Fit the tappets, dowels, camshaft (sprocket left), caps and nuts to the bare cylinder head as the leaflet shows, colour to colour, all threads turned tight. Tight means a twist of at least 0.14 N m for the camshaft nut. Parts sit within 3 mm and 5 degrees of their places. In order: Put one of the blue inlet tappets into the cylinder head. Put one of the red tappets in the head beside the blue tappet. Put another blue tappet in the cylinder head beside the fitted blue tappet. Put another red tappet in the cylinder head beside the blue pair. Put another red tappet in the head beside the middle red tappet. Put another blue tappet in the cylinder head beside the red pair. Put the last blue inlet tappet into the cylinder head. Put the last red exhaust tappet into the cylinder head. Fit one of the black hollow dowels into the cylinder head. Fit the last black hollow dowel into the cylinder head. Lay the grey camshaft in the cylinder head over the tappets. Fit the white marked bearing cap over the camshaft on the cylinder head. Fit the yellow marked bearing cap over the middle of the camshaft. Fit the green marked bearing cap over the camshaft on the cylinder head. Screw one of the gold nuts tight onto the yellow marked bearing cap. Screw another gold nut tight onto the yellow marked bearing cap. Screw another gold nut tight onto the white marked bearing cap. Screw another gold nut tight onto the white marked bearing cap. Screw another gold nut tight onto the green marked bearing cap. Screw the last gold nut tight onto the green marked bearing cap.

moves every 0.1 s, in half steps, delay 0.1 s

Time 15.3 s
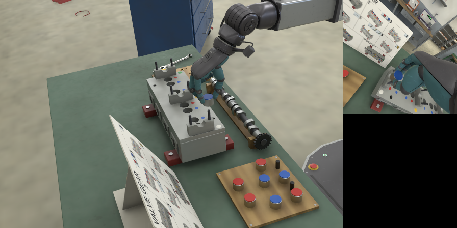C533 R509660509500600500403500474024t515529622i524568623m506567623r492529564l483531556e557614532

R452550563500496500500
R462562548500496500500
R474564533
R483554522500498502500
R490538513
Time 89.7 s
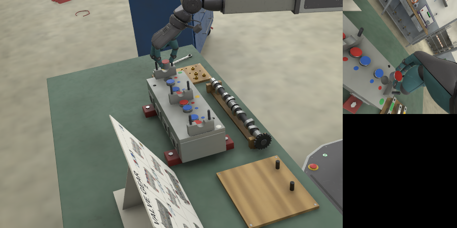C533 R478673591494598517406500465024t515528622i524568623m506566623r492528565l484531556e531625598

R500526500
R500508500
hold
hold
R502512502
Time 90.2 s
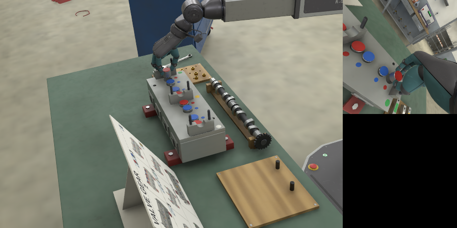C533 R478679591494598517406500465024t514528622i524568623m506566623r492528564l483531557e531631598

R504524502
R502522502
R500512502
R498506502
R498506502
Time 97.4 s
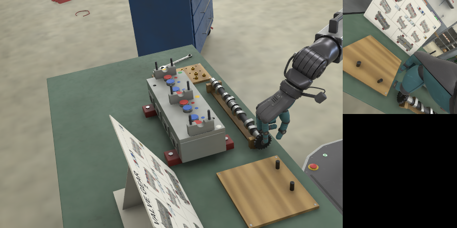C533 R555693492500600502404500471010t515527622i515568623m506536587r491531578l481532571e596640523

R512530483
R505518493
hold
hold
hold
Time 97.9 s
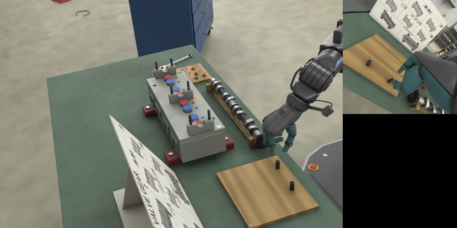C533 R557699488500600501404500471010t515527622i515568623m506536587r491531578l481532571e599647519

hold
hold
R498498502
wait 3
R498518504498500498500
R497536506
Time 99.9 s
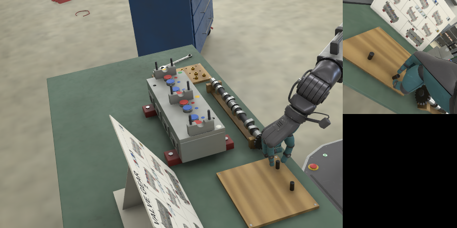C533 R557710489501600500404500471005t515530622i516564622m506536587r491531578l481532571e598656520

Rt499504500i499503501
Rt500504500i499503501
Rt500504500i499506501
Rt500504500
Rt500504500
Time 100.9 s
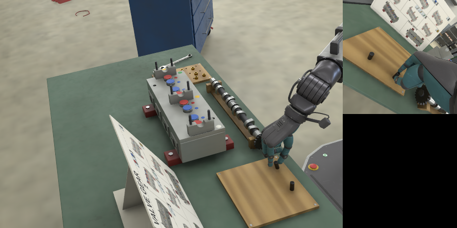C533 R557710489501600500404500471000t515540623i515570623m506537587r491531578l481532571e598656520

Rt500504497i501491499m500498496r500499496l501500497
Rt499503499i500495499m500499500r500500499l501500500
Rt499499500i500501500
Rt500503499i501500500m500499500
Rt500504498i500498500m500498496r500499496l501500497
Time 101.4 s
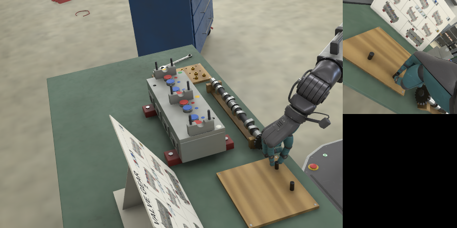C533 R557710489501600500404500471000t515540622i515565622m506536587r492531577l482532570e598656520

hold
R500496500m500498496l501499496
R500488500t500505499i500497500m501498496r500499496l501499496
R496480502i501496499m501498496r500499496
R493472505t500506498m501498496r500499496
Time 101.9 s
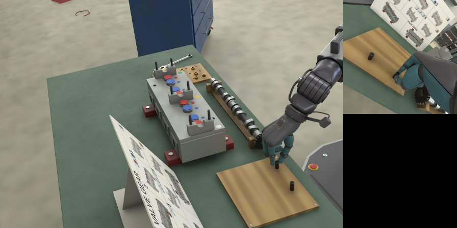C533 R557708489501600500404500471000t516541621i515564622m506535584r492530573l482531565e598655520

R489460511t500507498m500498496r500500497l501501499
R478448517m500498496r500500497
R467436526m500498496l501500499
R458426531i500496500r500500497
R451422538m500498496
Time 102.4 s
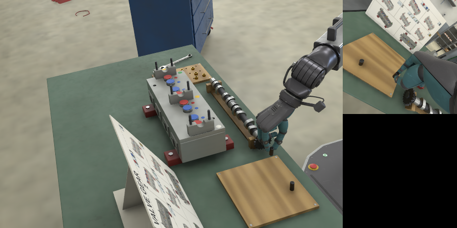C533 R553696492501600500404500470000t516541622i516563622m506535583r492530570l483531562e595644523

R444428544t499508497i500495499l501500499
R437442551i501494499m500499496r499500497
R431456556t500510496i501493498m501499496r499500496l501500498
R424470561t500511496i501492499m501499496l501500498
R422486563t500512495i501491498m501499496r500500496l501500498
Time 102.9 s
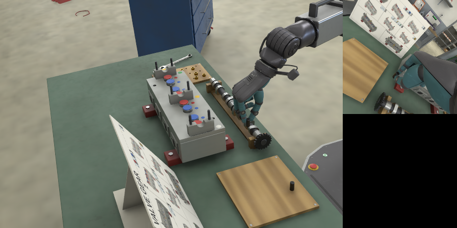C533 R537678505501600500404501470000t516542622i516563622m506535581r492529567l483531560e581630533

R422494561i501490498m500499496
R429500556m500499496
R444502546t501512495i502489497m500499496
R460504533t501513495m500499496l501500500
R473510521
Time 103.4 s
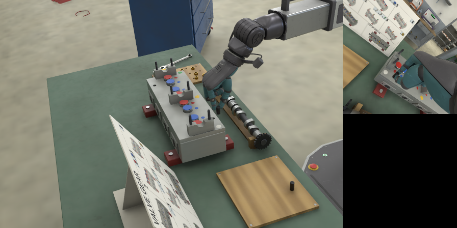C533 R518676520501600500405501470000t515542621i516562622m506535578r492529564l483530557e564628545

R484518512t500507497i500495499m500499496
R493516507t500508497i500494499m501499496
R498508504i501493498
Rt499495502i500501500m500501512r499502514l499502514
Rt499497502i500498500
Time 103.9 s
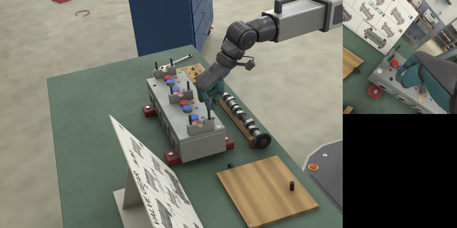C533 R514679523501600500404500470000t516547620i516558621m507535575r492529564l483530557e561631548

Ri500499500
Ri499504501
Ri500502500
Ri500498499
Ri500497499
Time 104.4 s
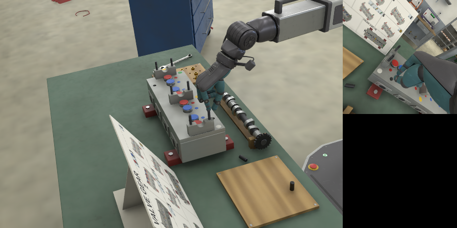C533 R514679523500600500404500470000t517542623i516560622m506535583r491531578l481532571e561631548

Ri499505501
Ri499508502
Ri499506501
Ri500501500m500501503
hold
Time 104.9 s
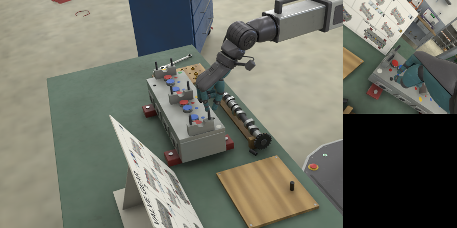C533 R514679523500600500404500470000t517542623i516564622m506535584r491531578l481532571e561631548

Ri500501500
hold
hold
Ri500501500
hold
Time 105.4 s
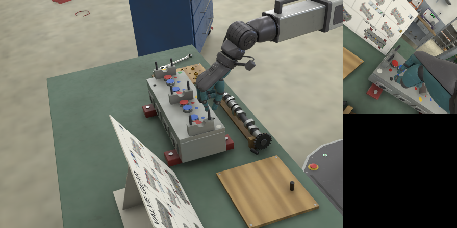C533 R514679523500600500404500470000t517542623i516564622m506536584r491531578l481532571e561631548

Rt499504498i500502501m500500502r500500499l501500499
Rt499505497i500501500m500499499r500499496l501500497
Rm500498497l502499496
Rt498504499i500499500m500498496r500499496l501499496
Rt498503499m501498496r500499496l501499497
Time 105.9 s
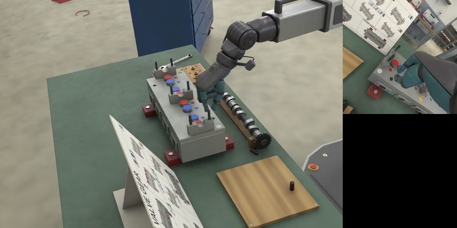C533 R514679523500600500404500470000t517544621i516565622m506535583r492531576l482532568e561631548

Rr500499496l501500498
Rt499504499r500499496
Ri500499500m500499497r500500497l501500499
Ri500498500
hold
Ri500498500
hold
Rt498503499
R510498499504506498500t498499500i500501500m501499499r500500499l500501501
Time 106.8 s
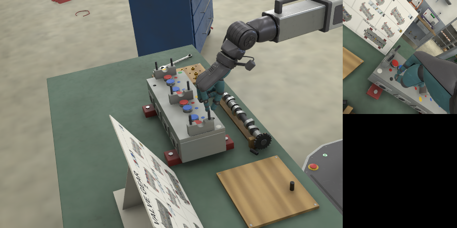C533 R514679523500600500404500470000t517546621i516563622m506535581r492530571l483531563e561631548

R527496495510514497500t498488501i500506501m500500501r500501503l500500502
R535498490514522498500t498478501i499510501m500501503l500500505
R536502488519526496500t498478500i499510500l500500505
R534504486521528494500m500501505r499501503
R534506484523530495500r499501503l500501502
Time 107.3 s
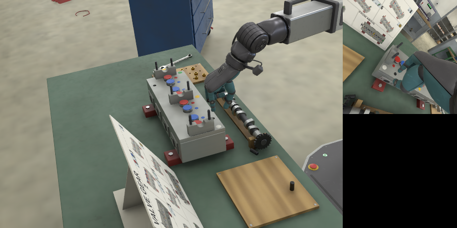C533 R521679522503599510401505485011t515528622i515571623m506536583r492531575l482531567e567629539

R532510482523530495500t500498500m500500502l500501502
R531512480523530495500m500500501
R531512480523530495500l500501502
R531514480521530494500
R529516479521530494500
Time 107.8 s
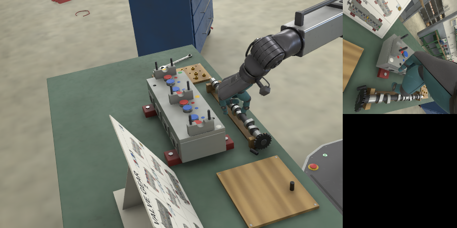C533 R532682516514595529402509519019t515521622i515574623m506536587r491532578l482532570e571633516

R527516479521528492500
R527518479523528493500
R526522481523530495500
R522528483521530494500
R516532486521530492500
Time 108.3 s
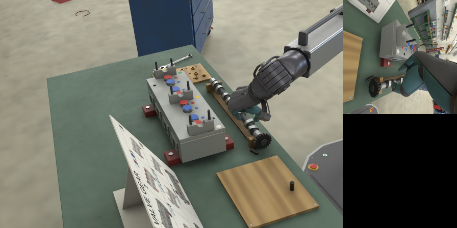C533 R539686512527588540410507544019t515521622i515574623m506536587r491532578l481532570e570639501

R511536489521530492500
R505542495521528494500
R498546500515520496500
R494552503508512497500
R494550503504506498500
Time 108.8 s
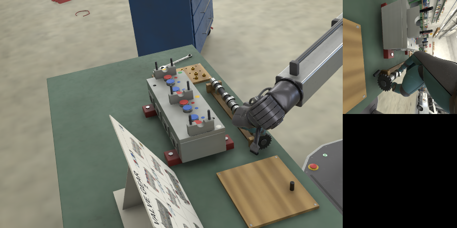C533 R543697509542578547425501566019t515521622i515574623m506536587r491532578l481532570e562653489

R494546503
R496528503
R498510502
hold
hold
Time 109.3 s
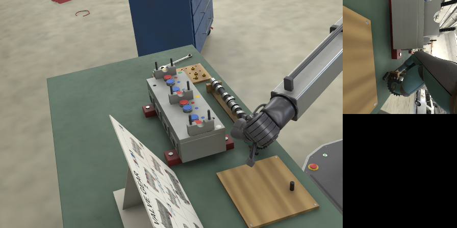C533 R542706510543577547427500568019t515521622i515574623m506536587r491532578l481532570e559662488

hold
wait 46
R500512502
R502524504500502500500
R502526504
R502526504
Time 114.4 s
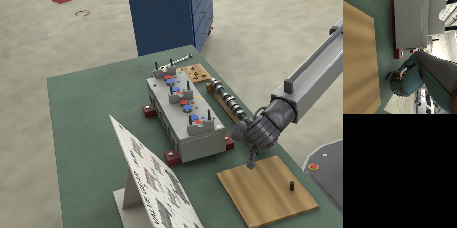C533 R542710510544577547427500568019t515521622i515574623m506536587r491532578l481532570e559664488

R502522502
R500518502
R500514502
R500512502
R500508500
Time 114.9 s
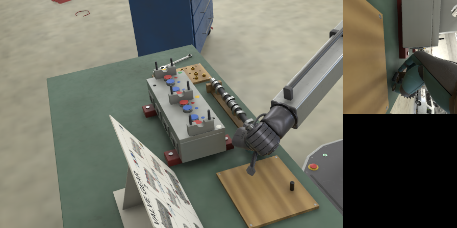C533 R543715511544577547427500569019t515521622i515574623m506536587r491532578l481532570e560669489

R500504500500500498500
hold
R498500502
hold
hold
Rt501500500
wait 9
Rt502500500
hold
hold
hold
hold
hold
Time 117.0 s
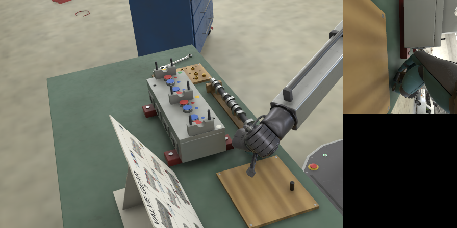C533 R543716510544576547427500568019t515521622i515574623m506536587r491532578l481532570e559670488

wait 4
Rt501501500i500495500
Rt501505500i501490499
Rt500508500i501490499
Rt500511500
Rt500505500i499502500
Rt501504498i500496499m500499499r500499499l501500500
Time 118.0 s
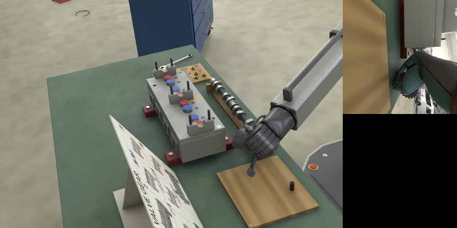C533 R543716510544576547427500569010t514526623i515566623m506536587r491532578l481532570e559670488

Rt502508497i501489498m500498496r500499496l502500497
Rt503512496i503483497l502499496
Rt502508497i502490498m500498496r500499496
R498498502498500502500t501505498i501495499m500498496r500499496l502499496
R496496502493500505500t501506498m500498496r500499496l502500496
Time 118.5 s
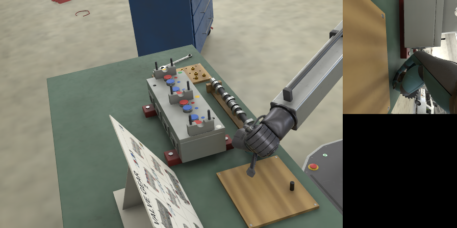C533 R543716510544576547427500569009t515525622i516564623m506534583r491531575l483531566e559670488

R492494501491500509500i500497499m501499496r500499496l501500496
R488492501489500511500m501499496r500499496
R488490499486500512500t501508499i500494499r500499496l500500498
R488488499484500516500m500500497r500499496
R490484497482500516500
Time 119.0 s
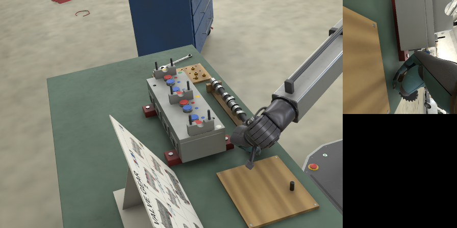C533 R540714510536585538427500569008t515526622i515566623m507532577r491529570l483531561e561666491

R495480495482500514500
R497476488484500514500m500500498r500500497
R500474480486500514500
R504482468489500511500
R505492454491500509500
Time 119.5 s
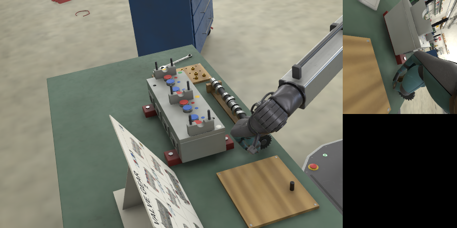C533 R539709505524594525427500569008t515526622i515565623m507533574r492529568l483531560e566658495

R505494440489500509500
R509496429487500510500
R512502431489500511500
R513508445493500507500t500509498i501493499
R511510461t500508498i501494499m500500498r500500497l501500499
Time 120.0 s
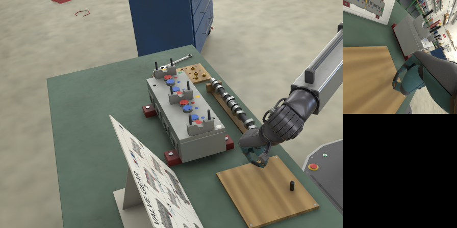C533 R541708487515598516427500569008t515526622i515565623m507533574r492529568l483531560e571656484

R505512476m500500499l501500500
R504512486t501508498
R501512494m500500501
R500512498
R500512500
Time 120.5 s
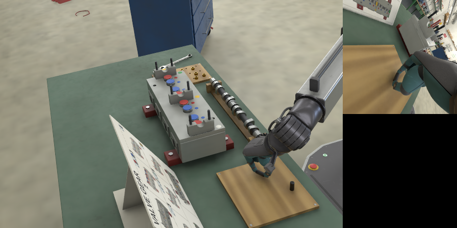C533 R543712482515598515427500569008t515526622i516564623m507533573r492529566l483531558e573659478

R500508500
Rt501509498r500501499l501500502
Rt502510497i501492498m500500499r500501498l501500501
Rt502511497i501490498m500500498r500500497l501500500
Ri501490498l500500499
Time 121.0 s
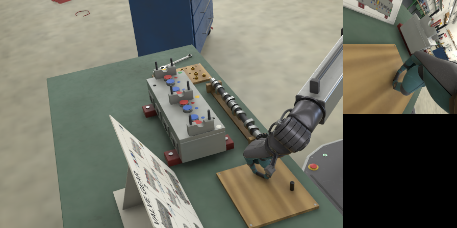C533 R543713482515598515427500569008t514526622i515565623m507533573r492529567l483531559e573660478

Rt501504499i501496499m500500499r500500499
R498502504t500499500i501500500m500500501r500500501l500500501
Ri500501500
Rt500499500
Rt500498500i499501500m500500501
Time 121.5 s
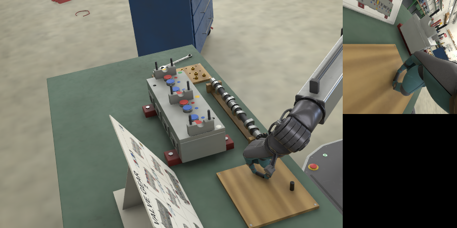C533 R543713482515598515427500569009t514525622i516566623m507533573r492529567l483530558e573660478

Rt500497500i500502500
Rt500493500i500508500m500501503r500501502l500500502
Rt501489500i500509500r500500505l500499505
Rt501489501m499500507r499500506l500501508
Rt502491501m499500507r499500505l500501506
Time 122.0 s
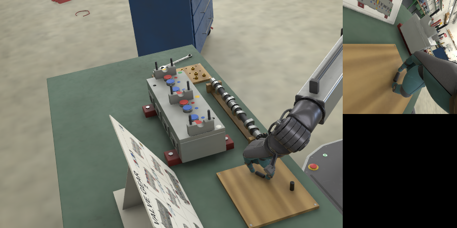C533 R543713482515598515427500569020t514519621i515574623m507534576r492529570l483530562e573660478

R498494500m499501506l500501504
R500488500m500501504r500501503
R500482502t500501500m500501503l500501502
R498480502t500505500m500501503r500501502l500501502
R498474502t499506500r500501502l500501504
